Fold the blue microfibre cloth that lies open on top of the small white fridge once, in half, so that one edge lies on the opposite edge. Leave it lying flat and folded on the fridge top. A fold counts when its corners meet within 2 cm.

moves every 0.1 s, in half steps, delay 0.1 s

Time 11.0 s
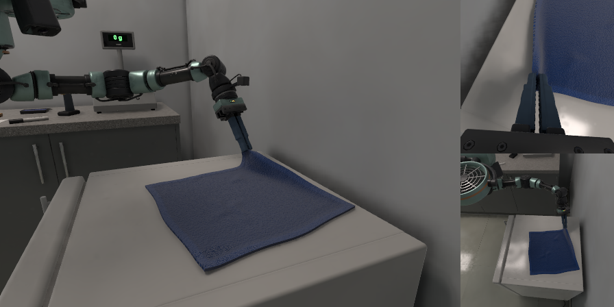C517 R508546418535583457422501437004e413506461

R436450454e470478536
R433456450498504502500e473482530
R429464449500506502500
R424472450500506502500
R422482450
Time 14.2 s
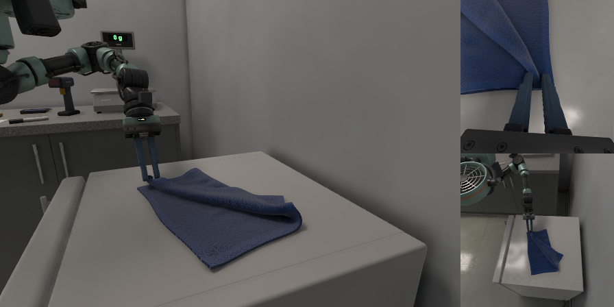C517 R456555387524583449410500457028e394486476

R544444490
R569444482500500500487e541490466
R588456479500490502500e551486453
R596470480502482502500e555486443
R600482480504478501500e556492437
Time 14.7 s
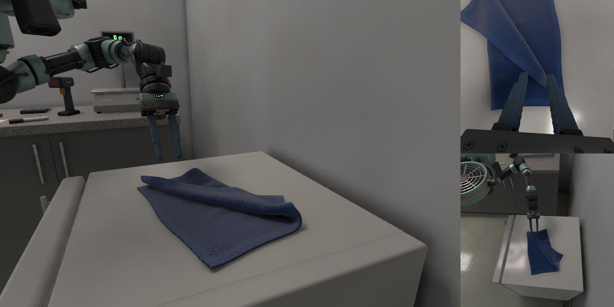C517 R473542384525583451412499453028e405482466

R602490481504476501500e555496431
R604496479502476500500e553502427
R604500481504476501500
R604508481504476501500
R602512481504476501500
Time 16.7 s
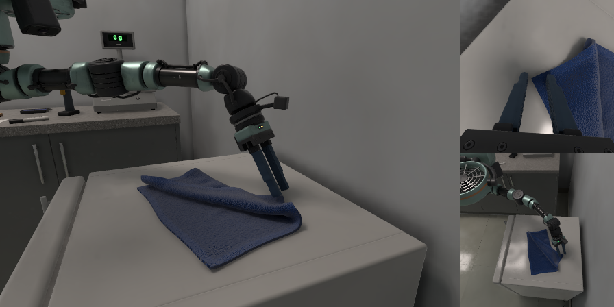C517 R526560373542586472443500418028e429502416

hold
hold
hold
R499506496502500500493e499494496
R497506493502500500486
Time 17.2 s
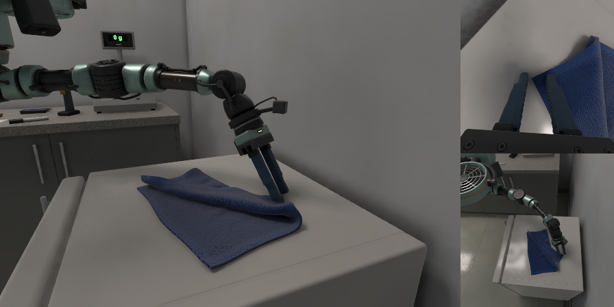C517 R526560373542586472443500418023e429502416

R495506493
R495506495
hold
Re499516504
hold
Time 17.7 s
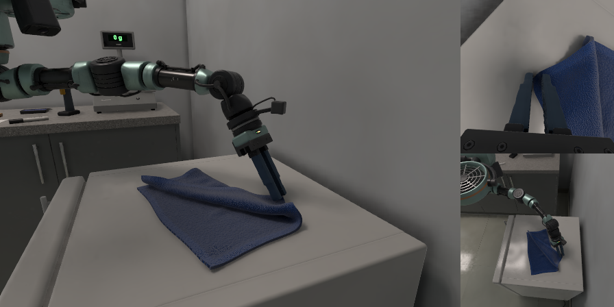C517 R526560372542586472443501418013e429502417

hold
hold
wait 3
Re498570488
Re496578485
Re496568483
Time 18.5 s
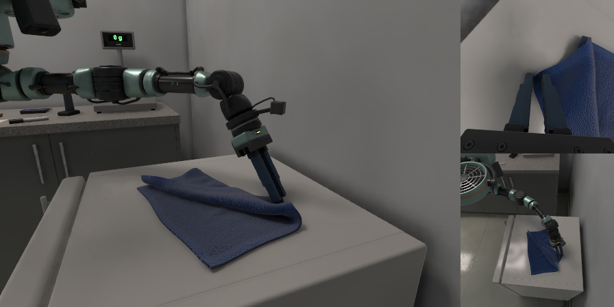C517 R525560369542586471441501419013e429508416

R505508521e494548483
Re494530483
Re496518485
R500506502e496514487
Re497514481
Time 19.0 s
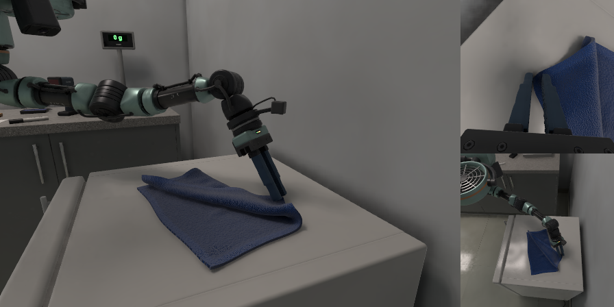C517 R526561372542586472443501418014e428516412

Re495516479
Re495514479
Re493512479
Re495508479
Re495508479
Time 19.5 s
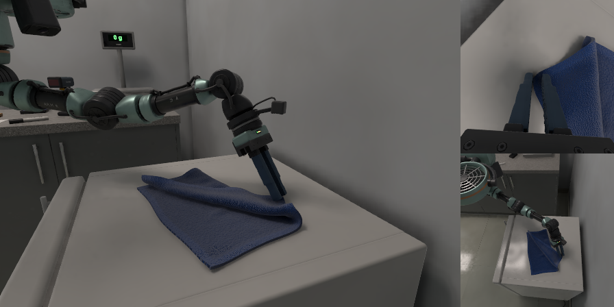C517 R526561372542586472443501418014e427519407

Re495506479
Re493504477
Re496500475
hold
Re495500479
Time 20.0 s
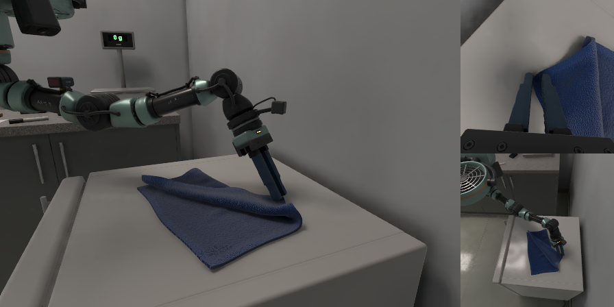C517 R526561372542586472443501418014e426520402

R498506500500500500493e498500475
R496506497500500500493e497502481
R495506495502500502494e497502492
R495504493e497502495
R497502495e497500495
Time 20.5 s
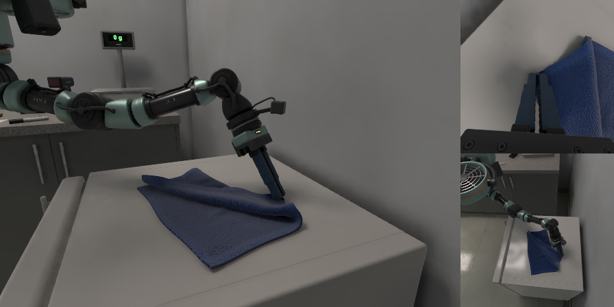C517 R525561371542586472444501417004e425520398

R492490489
R485472480
R476452468500502500500
R466438459
R459436449
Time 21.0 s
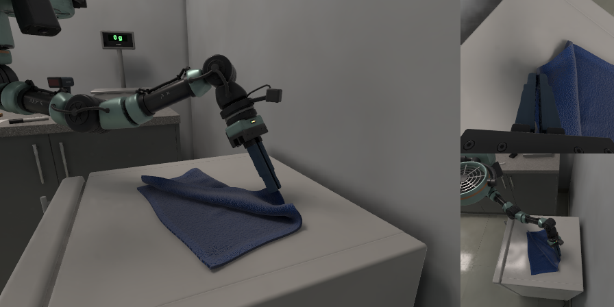C517 R520551365542586472443501418004e423521393

R456442443
R453450436
R449460432
R448476430500502502500
R448492428
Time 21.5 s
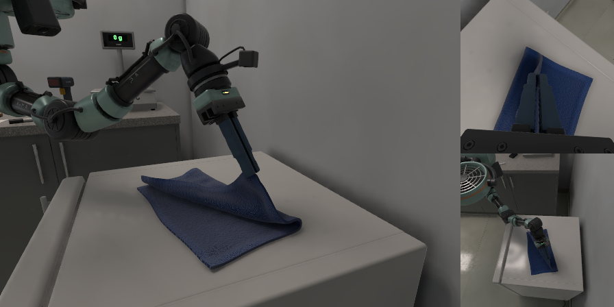C517 R507539347541587471442500418004e419523382

R455506435
R465516446e475514464
R480512469e481508475
R494506489
hold
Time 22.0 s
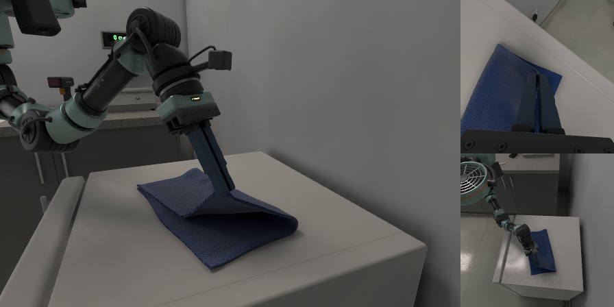C517 R499541336541587471442500418004e413526375

hold
hold
R495522481
R487546464500502500500
R488560460
R493560465
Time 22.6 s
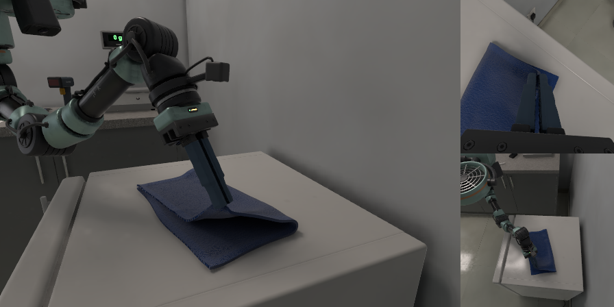C517 R498547331540587471442500419004e411530373

R496550475
R498536486
R499518494
R498506498
hold
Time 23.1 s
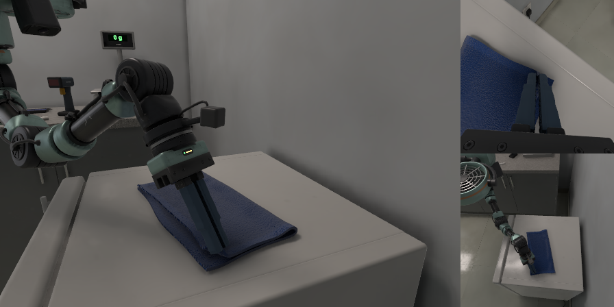C517 R497557326540587471442500419004e409533373

hold
R500494500500500500528
R500486500500500500540
R500470502500500500538
R497454504500500500538
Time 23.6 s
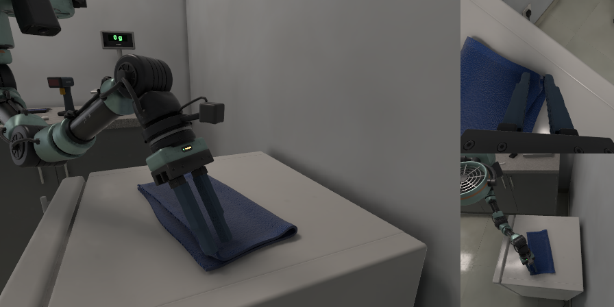C517 R497554326540587471442500419037e409532372

R493432505e501464480
R485418508500500500523e494456469
R476420513e487460466
R473430520502500500506e482468469
R471444520e482476473
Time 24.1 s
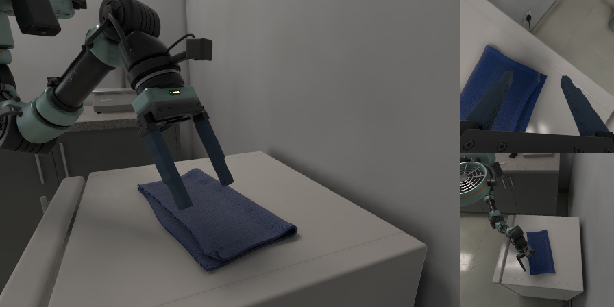C517 R492534329541587471441500419080e407522365

R473460516e485484480
R485480508e490492488
hold
hold
hold
R507518493502500502460e500496498
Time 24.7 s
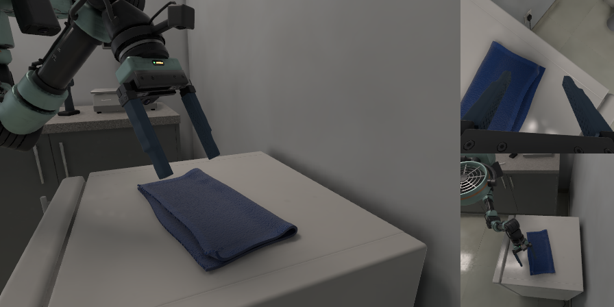C517 R488529331540587471441500419080e405520362

R516538486501500504460e497494495
R521558479503502505460e500498500
R524572477503502505471
R521578479503500505500
R517576482503500505500
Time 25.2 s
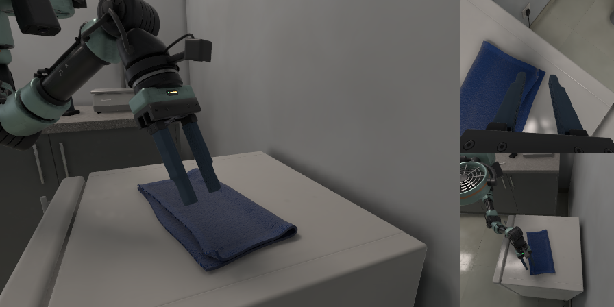C517 R493543326536589473441500419028e406520363

R510564489503500505500
R507552495503500505500
R503538496501500504500
R500526498501502504500
R500514500
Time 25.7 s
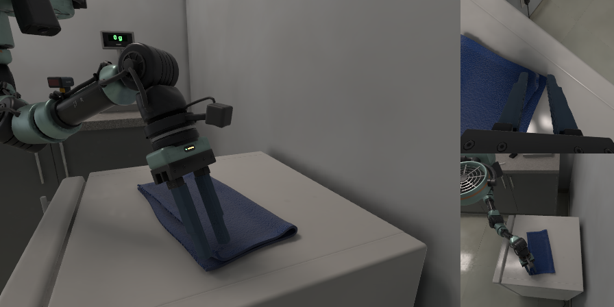C517 R495558324532592476441500420028e408521366

hold
hold
hold
R500500500502498500488
R500500500502498500472
hold
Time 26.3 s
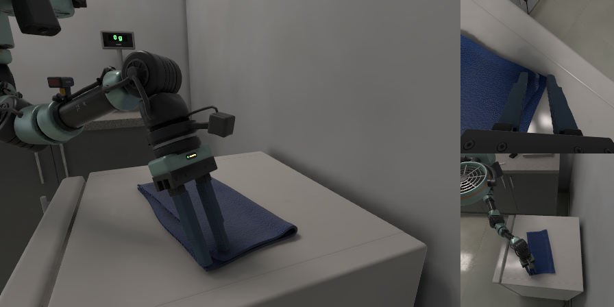C517 R495559324531592477441500420019e408521366

hold
hold
hold
R500498500
R500496500
R498486498
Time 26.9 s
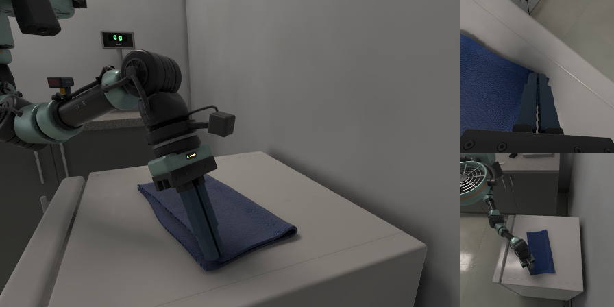C517 R495558324531592477441500419002e408520366

R495476495
R490472488
R486478482
R485498480
R486520482
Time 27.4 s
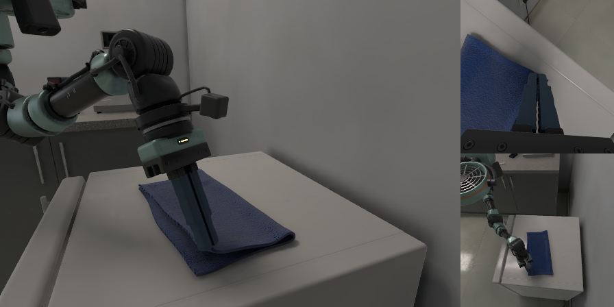C517 R493553320531592477441500419002e407518364

R491528491
R497522495
R500512498
R500504500
hold
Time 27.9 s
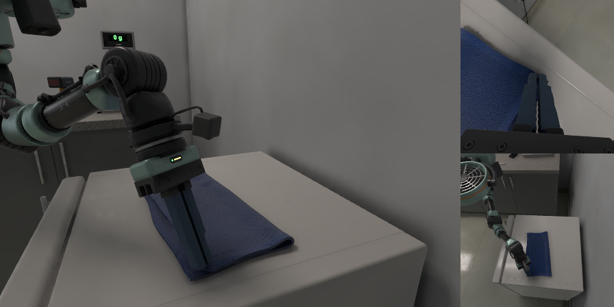C517 R492558319532592477441500419002e406521364

hold
R500496500500500500528
R500490500
R500478500
R500470500
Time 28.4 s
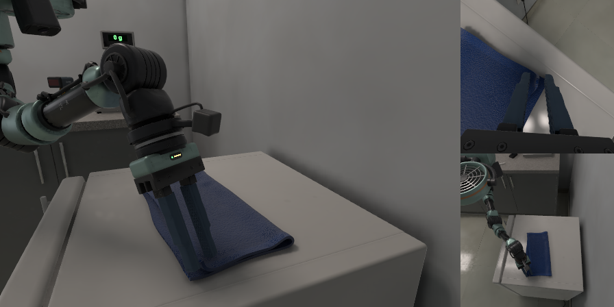C517 R492556319531592477441500419030e406520363

R500468500
R500472500
R500482500
hold
hold
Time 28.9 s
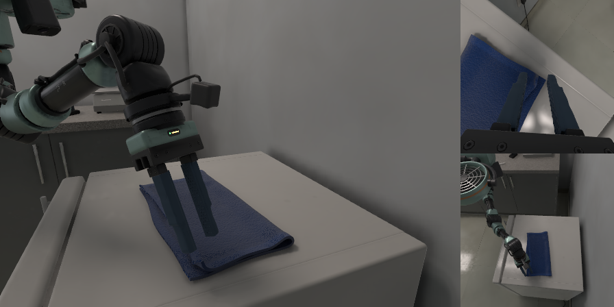C517 R492550319532592477441500419030e407516363

hold
R500500500500500500470
hold
hold
hold
hold
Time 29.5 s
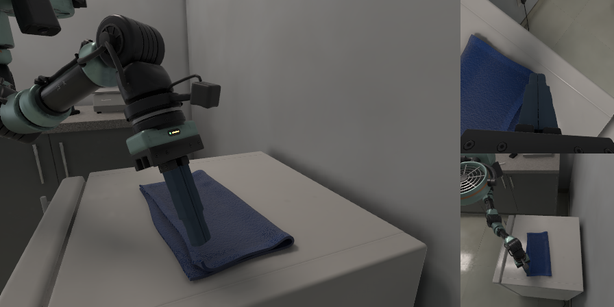C517 R492550319531592477441500419000e407516363

hold
R505506505
R512514514498500502500
R514526518497500504500
R510540514495500503500
R505542507495502503500
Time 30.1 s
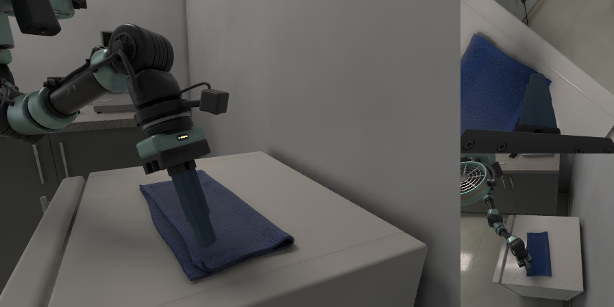C517 R494554322530592476441498419000e408519366

R502532502
R500518500498500502500
R498506498
hold
hold
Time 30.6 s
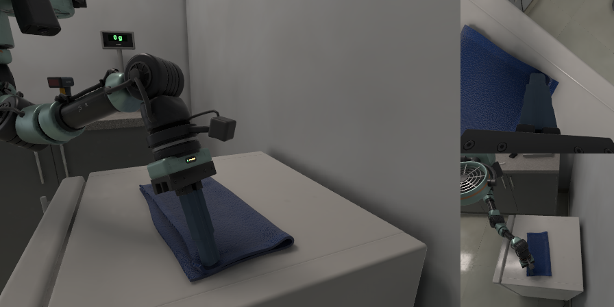C517 R494560322528592473440495420000e408521366

R500502500
R498502498500500500510
R497504495500500500509
R495506493500500500509
R495504493
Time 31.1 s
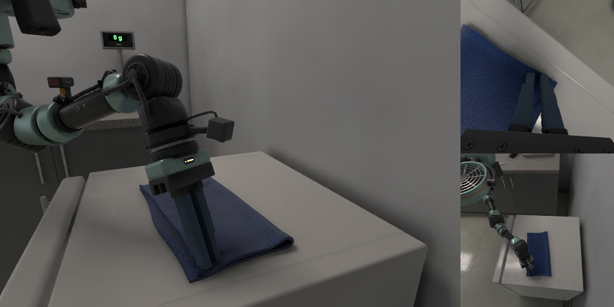C517 R493560321529592473440495420014e408521366

R495504493500500500507
R495504491
R497504493500500502505
R495504493
hold
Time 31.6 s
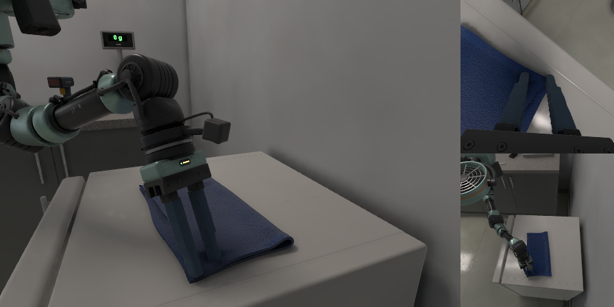C517 R492560320528592473441494420026e407521365

R496502497
R498492498
R498476498
R496456501500500500514
R491440507
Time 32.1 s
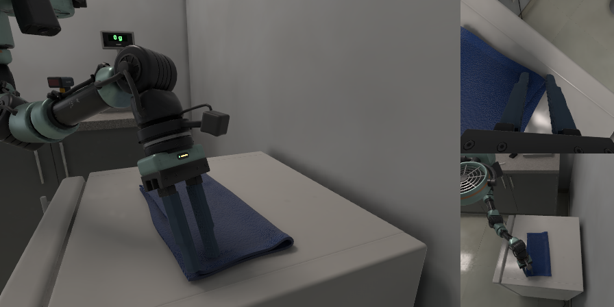C517 R492555320528592473440494420030e407519365

R491448507
R495474505
hold
R500502500
hold
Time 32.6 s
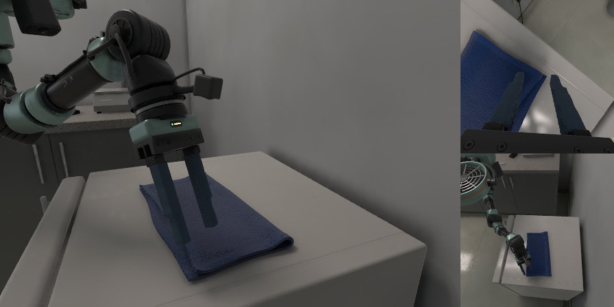C517 R490548321528592473440494420040e407517364

hold
hold
R500482502500500500540
R495460503
R489442506
R482432510
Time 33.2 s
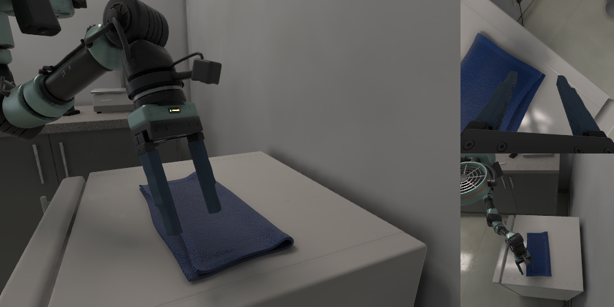C517 R489540322528592473441494420075e407513363

R478434515e486470482
R473442520e477472474
R473456518e475478476
R478468515e480486483
R487484508e489492490
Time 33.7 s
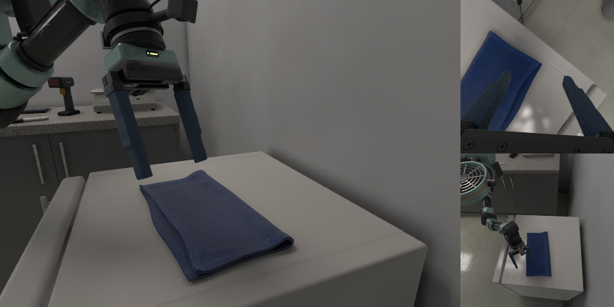C517 R483526326528592472440494420080e402507358

hold
hold
hold
hold
hold
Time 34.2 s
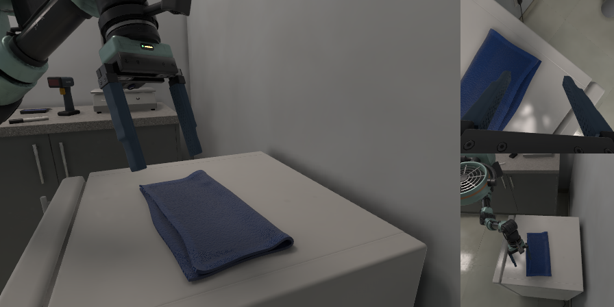C517 R482526326528592473440494420080e402507358

hold
hold
hold
hold
hold
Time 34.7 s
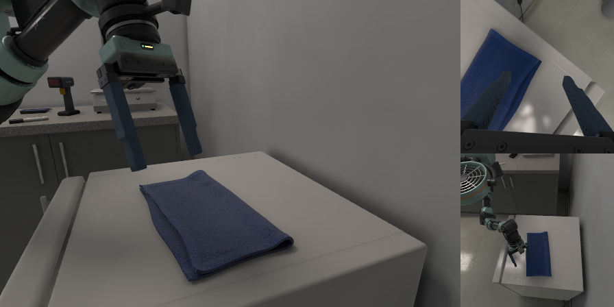C517 R482525326528592473440494420080e402507358

done
